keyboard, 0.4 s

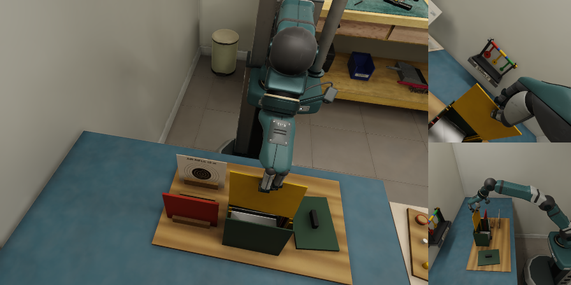R 115 436 277, -5 100 -2, -21 -3 -98, 0, tips 16 40 123, 24 53 125, 6 52 125. Base. Camera 757, 2 76 65, 100 -3 0

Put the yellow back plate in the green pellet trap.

> d8 f8 s2 k1 q3 j2
